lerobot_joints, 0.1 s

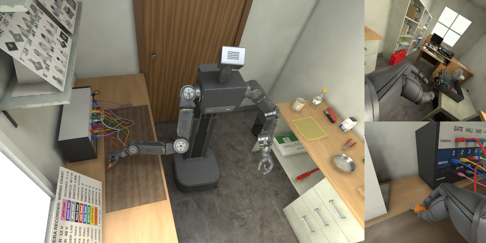R joints 44 4 104 91 -22 -31 28, 255 -705 51, 48 -46 -75, -66 -75 3, 3, tips 12 28 105, 14 49 106, 6 38 53, -8 35 47, -18 34 43. L joints -1 47 -21 128 3 -43 125, 501 181 202, 56 -74 -37, -76 -64 11, 13, tips 13 -21 104, 13 -57 105, 5 -36 63, -8 -34 55, -18 -33 50. Torso joints 808. Base. Camera 973 -462 1282, -63 17 -76, 17 98 8
{"right_j1.pos": 43.8, "right_j2.pos": 4.3, "right_j3.pos": 104.3, "right_j4.pos": 91.0, "right_j5.pos": -22.1, "right_j6.pos": -31.5, "right_j7.pos": 28.3, "right_grip.pos": 4, "right_thumb_x.pos": 12.0, "right_thumb_y.pos": 27.7, "right_thumb_z.pos": 104.7, "right_index_x.pos": 13.8, "right_index_y.pos": 48.7, "right_index_z.pos": 106.3, "right_middle_x.pos": 5.8, "right_middle_y.pos": 37.7, "right_middle_z.pos": 53.0, "right_ring_x.pos": -8.3, "right_ring_y.pos": 35.2, "right_ring_z.pos": 47.4, "right_little_x.pos": -17.9, "right_little_y.pos": 34.0, "right_little_z.pos": 43.1, "left_j1.pos": -1.1, "left_j2.pos": 47.4, "left_j3.pos": -21.4, "left_j4.pos": 128.4, "left_j5.pos": 2.7, "left_j6.pos": -43.3, "left_j7.pos": 125.4, "left_grip.pos": 16, "left_thumb_x.pos": 12.8, "left_thumb_y.pos": -21.2, "left_thumb_z.pos": 104.2, "left_index_x.pos": 12.7, "left_index_y.pos": -57.1, "left_index_z.pos": 105.2, "left_middle_x.pos": 5.4, "left_middle_y.pos": -36.3, "left_middle_z.pos": 62.6, "left_ring_x.pos": -8.3, "left_ring_y.pos": -33.9, "left_ring_z.pos": 55.3, "left_little_x.pos": -18.2, "left_little_y.pos": -33.1, "left_little_z.pos": 50.1, "t1.pos": 807.8, "forward.pos": 0.0, "left.pos": 0.0, "turn_left.pos": 0.0}

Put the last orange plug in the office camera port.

{"right_j1.pos": 55.5, "right_j2.pos": 1.7, "right_j3.pos": 107.6, "right_j4.pos": 103.3, "right_j5.pos": -33.0, "right_j6.pos": -31.6, "right_j7.pos": 32.1, "right_grip.pos": 0, "right_thumb_x.pos": 13.7, "right_thumb_y.pos": 42.2, "right_thumb_z.pos": 99.9, "right_index_x.pos": 15.6, "right_index_y.pos": 34.0, "right_index_z.pos": 100.9, "right_middle_x.pos": 5.8, "right_middle_y.pos": 38.1, "right_middle_z.pos": 52.6, "right_ring_x.pos": -8.9, "right_ring_y.pos": 35.6, "right_ring_z.pos": 46.8, "right_little_x.pos": -17.7, "right_little_y.pos": 34.4, "right_little_z.pos": 43.2, "left_j1.pos": -1.1, "left_j2.pos": 47.4, "left_j3.pos": -21.4, "left_j4.pos": 128.4, "left_j5.pos": 2.8, "left_j6.pos": -43.3, "left_j7.pos": 125.4, "left_grip.pos": 17, "left_thumb_x.pos": 12.7, "left_thumb_y.pos": -21.2, "left_thumb_z.pos": 104.2, "left_index_x.pos": 12.6, "left_index_y.pos": -56.9, "left_index_z.pos": 105.2, "left_middle_x.pos": 5.3, "left_middle_y.pos": -37.1, "left_middle_z.pos": 61.9, "left_ring_x.pos": -8.3, "left_ring_y.pos": -33.9, "left_ring_z.pos": 55.3, "left_little_x.pos": -18.0, "left_little_y.pos": -33.3, "left_little_z.pos": 49.2, "t1.pos": 807.8, "forward.pos": 0.0, "left.pos": -0.2, "turn_left.pos": 0.0}
